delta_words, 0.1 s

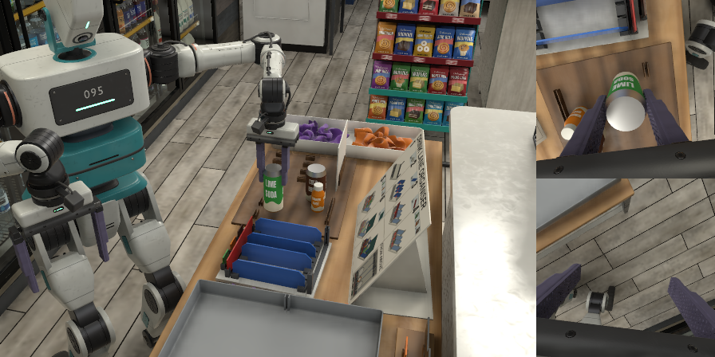R -385 730 845, 0 100 0, -78 0 -62, 128. L 6 837 1336, 0 100 0, -95 0 30, 52. Base. Camera 968, 0 53 85, 100 1 0

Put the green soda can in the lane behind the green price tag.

R right 0 L left 4 up 36 near 15 close 13 B500500500
